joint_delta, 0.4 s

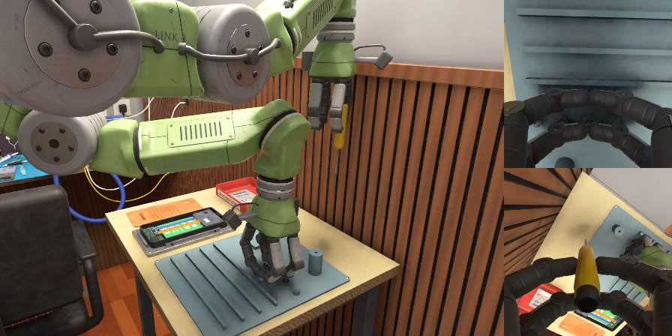R joints -12 36 36 46 105 165 -91, 627 -87 1061, 0 0 -100, -89 -46 0, 11, tips 19 -14 130, 18 13 131, -18 6 130, -18 -6 130. L joints -35 26 10 61 139 124 74, 482 -90 833, -7 1 -100, 14 99 0, 0, tips 18 7 130, 18 -6 130, -18 -7 131, -18 8 131. Torso joints 769. Base. Camera 116 -478 1218, 61 72 -34, 76 -65 0

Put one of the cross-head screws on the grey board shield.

R499500500500500500500489t499508496i507486491m500489492r500511493 L535450553546446584413500t500500499i500502499m500504498r500496498 B500500500
